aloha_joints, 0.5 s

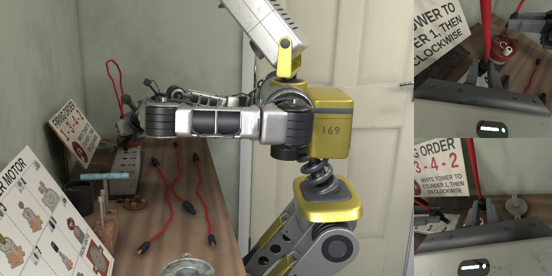R joints 29 60 -23 104 -113 36 -1, 583 -300 946, 85 38 -36, 41 -91 0, 15. L joints 92 7 -100 83 -124 34 47, 545 -162 919, 51 -63 -58, -78 -63 0, 21. Torso joints 328. Base. Camera 178 1226 1351, 7 -95 -29, -100 -7 0
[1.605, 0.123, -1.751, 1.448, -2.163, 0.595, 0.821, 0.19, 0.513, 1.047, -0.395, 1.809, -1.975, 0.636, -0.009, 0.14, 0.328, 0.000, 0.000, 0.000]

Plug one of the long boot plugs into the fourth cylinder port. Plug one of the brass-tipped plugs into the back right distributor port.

[1.555, 0.104, -1.784, 1.404, -2.200, 0.559, 0.828, 0.00, 0.489, 1.021, -0.418, 1.776, -1.991, 0.609, -0.035, 0.00, 0.328, 0.000, 0.000, 0.000]
